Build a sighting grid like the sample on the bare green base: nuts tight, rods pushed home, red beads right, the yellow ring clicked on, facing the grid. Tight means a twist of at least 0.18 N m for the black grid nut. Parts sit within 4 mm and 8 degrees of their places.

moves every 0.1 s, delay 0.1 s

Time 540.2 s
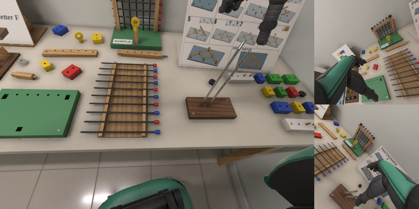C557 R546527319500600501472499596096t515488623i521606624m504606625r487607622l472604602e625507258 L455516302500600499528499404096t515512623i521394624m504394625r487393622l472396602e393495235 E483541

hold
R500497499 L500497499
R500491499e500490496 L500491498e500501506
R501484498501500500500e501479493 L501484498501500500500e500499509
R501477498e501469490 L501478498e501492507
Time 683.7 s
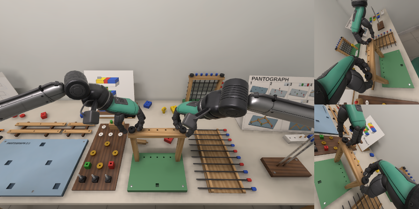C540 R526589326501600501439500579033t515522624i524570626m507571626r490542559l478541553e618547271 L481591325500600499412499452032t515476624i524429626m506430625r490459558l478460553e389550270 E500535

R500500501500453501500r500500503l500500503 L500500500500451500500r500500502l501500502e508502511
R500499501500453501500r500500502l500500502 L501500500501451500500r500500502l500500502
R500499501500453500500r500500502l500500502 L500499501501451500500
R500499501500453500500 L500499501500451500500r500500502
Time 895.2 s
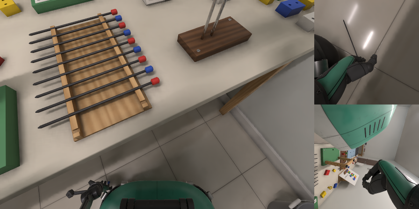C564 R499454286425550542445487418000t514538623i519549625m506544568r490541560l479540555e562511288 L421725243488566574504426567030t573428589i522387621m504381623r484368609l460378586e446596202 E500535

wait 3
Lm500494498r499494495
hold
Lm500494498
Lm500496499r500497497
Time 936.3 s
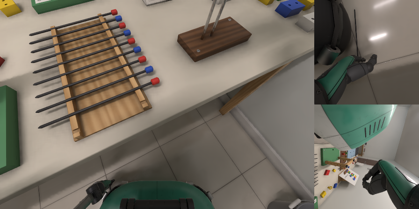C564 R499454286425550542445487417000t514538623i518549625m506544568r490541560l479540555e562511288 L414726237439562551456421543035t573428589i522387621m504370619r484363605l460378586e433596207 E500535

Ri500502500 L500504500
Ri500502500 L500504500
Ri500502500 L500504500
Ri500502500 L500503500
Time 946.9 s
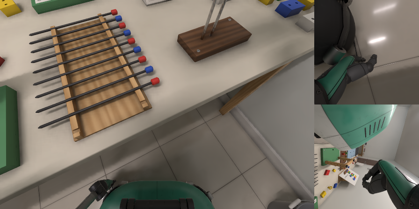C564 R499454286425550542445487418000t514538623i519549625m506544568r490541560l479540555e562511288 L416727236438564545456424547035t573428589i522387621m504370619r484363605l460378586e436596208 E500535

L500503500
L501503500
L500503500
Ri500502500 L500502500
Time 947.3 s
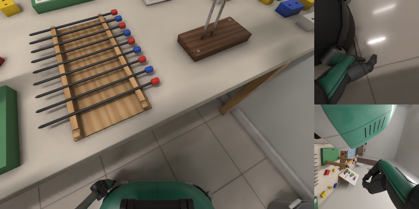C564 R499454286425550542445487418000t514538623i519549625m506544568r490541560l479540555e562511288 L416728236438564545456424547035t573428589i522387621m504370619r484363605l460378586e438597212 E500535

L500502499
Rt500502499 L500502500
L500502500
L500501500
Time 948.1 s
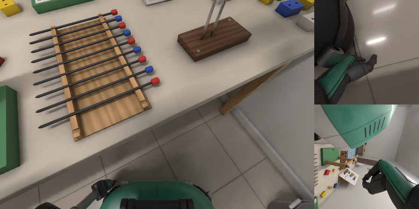C564 R499454286425550542445487418000t514538623i519549625m506544568r490541560l479540555e562511288 L416730236438564545456424547035t573428589i522387621m504370619r484362605l460378586e441597219 E500535

hold
hold
L502498500
L501496500e495500474
L499493499e493499469
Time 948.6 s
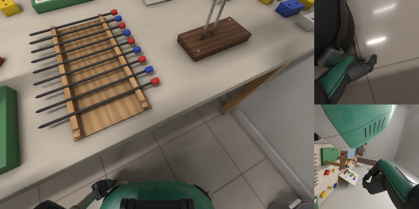C564 R499454286425550542445487418000t514538623i519549625m506544568r490541560l479540555e562511288 L416730236438564545456424547035t573428589i522387621m504371620r484362605l460378586e441597218 E500535

L497491500e493498472
L499493500e495498482
hold
hold
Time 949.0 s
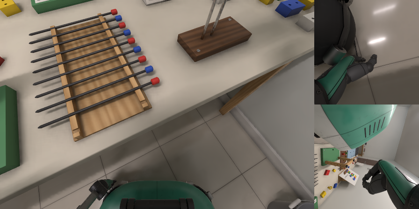C564 R499454285425550542445487417000t514538623i519549625m506544568r490541560l479540555e562511288 L416727236438564545456424547035t573428589i522387621m504370619r484362605l460378586e439597208 E500535

hold
hold
hold
hold
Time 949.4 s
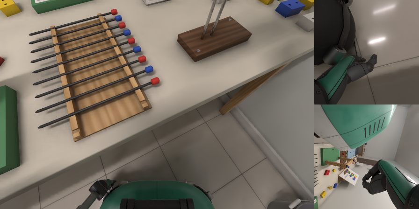C564 R499454286425550542445487417000t514538623i519549625m506544568r490541560l479540555e562511288 L416727236438564545456424547035t573428589i522387621m504370619r484362605l460378586e439597207 E500535

Lr500501501
L500502500
L500504500
L500504501
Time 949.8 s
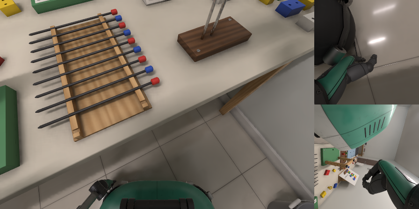C564 R499454286425550542445487417000t514538623i519549625m506544568r490541560l479540555e562511288 L416727235438564545456424547035t573428589i522387621m504370619r484363606l460378586e439597208 E500535

L500504501
L501503500
L501503500
L500502499499500500500
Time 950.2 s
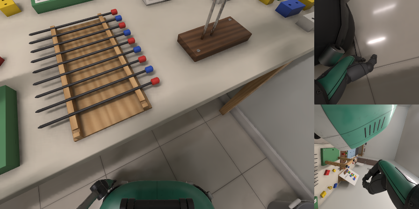C564 R499454286425550542445487418000t514538623i519549625m506544568r490541560l479540555e562511288 L416729236438564545456424547035t573428589i522387621m504370619r484363606l460378586e441597213 E500535

L500501500
L500501500r500499499
hold
Lr501499499
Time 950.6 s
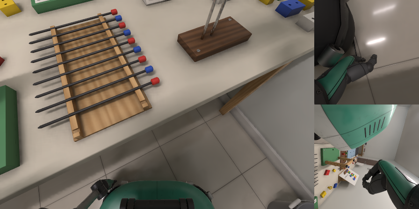C564 R499454286425550542445487418000t514538623i519549625m506544568r490541560l479540555e562511288 L416729236438564545456424548035t573428589i522387621m504370619r483363606l460378586e442597218 E500535

L500500500500501500500r501499499
L500500503500505500500
L501500505500510500500
L501500507500513500500r501500500
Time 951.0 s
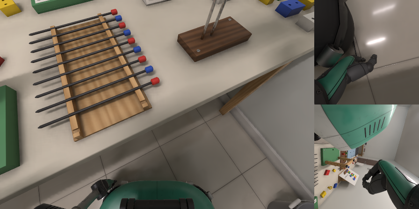C564 R499454286425550542445487418000t514538623i519549625m506544568r490541560l479540555e562511288 L416730236439564546457424549035t573428589i522387621m504370619r484362604l460378586e442597219 E500535

L500499507500513500500r501501501
L500499508501513500500r501502502
L500499509501513500500
L500498510501513501500m499499500r501502502
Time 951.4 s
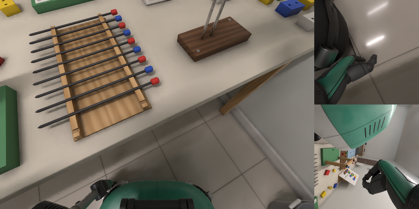C564 R499454286425550542445487417000t514538623i519549625m506544568r490541560l479540555e562511288 L417730238450566555465426557034t573428589i522387621m505371619r484362605l460378586e441597220 E500535

L500498511502513501500r500501501
L500498511502513501500m499500500r500500499
L500497511503514501500r500499499
L501497511503514502500r501499499
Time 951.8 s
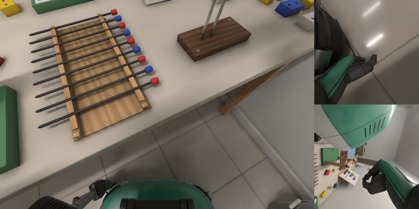C564 R499454286424550542445487417000t514538623i519549625m506544568r490541560l479540555e562511288 L419731241462569562474428564035t573428589i522387621m505371619r483363606l460378586e441597223 E500535

L502497511504514502500r502501501
L503497512504513502500r503502501
L503497512504512501500m501501501r503502502
L502497510504508502500r503503503
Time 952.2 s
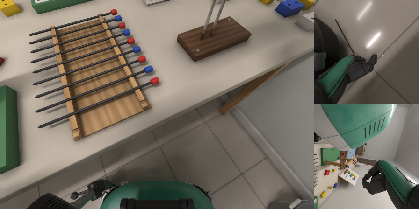C564 R499454286424550542445487418000t514538623i519549625m506544568r490541560l479540555e562511288 L420731243475569568486428568036t573428589i522387621m503369617r483362605l460378586e441597223 E500535

Lr503502502
hold
L500497507505501502500r502502501
L499497507m500501501
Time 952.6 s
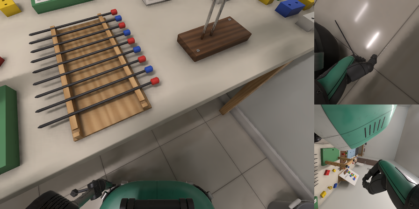C564 R499454286425550542445487418000t514538623i519549625m506544568r490541560l479540555e562511288 L421731244480570569490429570036t573428589i522387621m503368616r483362605l460378586e441597224 E500535

L499497506504501501500e487500477
L500498503502500501500e483500476
L502498500501500501500m502503503e481499476
Lm500500501r501500500e481499479
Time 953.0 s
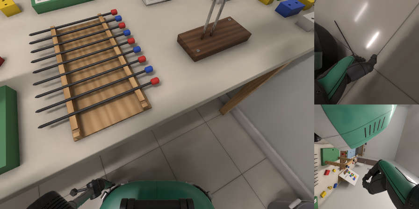C564 R499454286425550542445487417000t514538623i519549625m506544568r490541560l479540555e562511288 L420731245480570569491429569036t573428589i522387621m504368616r483363605l460378586e440597223 E500535

L502496500501500500500m499499500r500499500e482497490
L500496502r499499500e482496498
L500497501m500501500e486497501
L500498499e493499500
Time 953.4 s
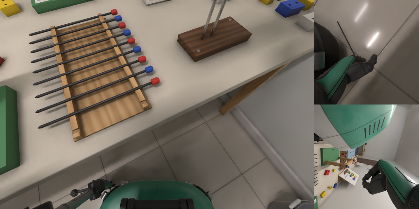C564 R499454285425550542445487417000t514538623i519549625m506544568r490541560l479540555e562511288 L421730243480570569491429570035t573428589i522387621m504369618r484363605l460378586e433596219 E500535

Le498499500
hold
Ri500501500
hold
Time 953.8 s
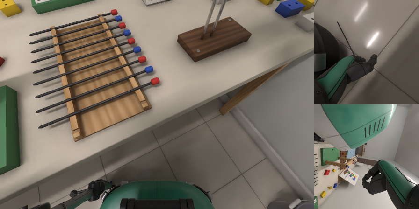C564 R499454286425550542445487417000t514538623i519549625m506544568r490541560l479540555e562511288 L421730243480569569491428569035t573428589i522387621m504370618r484363605l460378586e431596219 E500535

L500500501
hold
hold
L499499499501497501500
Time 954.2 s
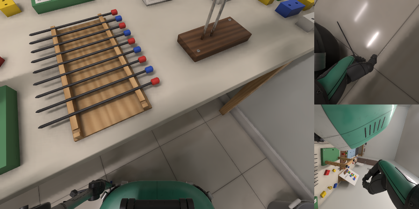C564 R499454286425550542445487417000t514538623i519549625m506544568r490541560l479540555e562511288 L421730243480569569491428569035t573428589i522387621m504370618r484363606l460378586e431596219 E500535

L499498498501494501500e498500492
L497497497501492501500e498500486
L494496498500492502500e498500485
L494495498501490502500e498499487
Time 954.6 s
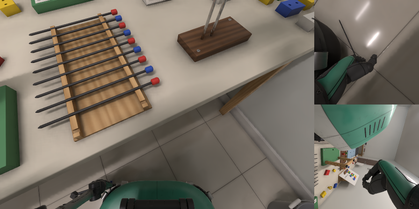C564 R499454286425550542445487418000t514538623i519549625m506544568r490541560l479540555e562511288 L420729243474568568487428568035t573428589i522387621m504370618r484363606l460378586e431596216 E500535

L494494499503488502500
L495494500504486501500
L500497501501487501500
L503500502499490502500e510502502
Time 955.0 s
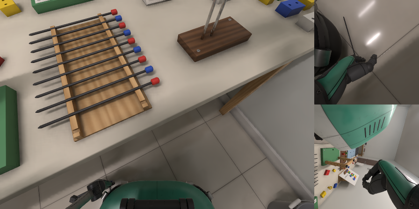C564 R499454286425550542445487417000t514538623i519549625m506544568r490541560l479540555e562511288 L417727242462566565478425563035t573428589i522387621m504370618r484363606l460378586e430595211 E500535

L504502501498495502500
L502503499499498501500
L501503501
L501503500
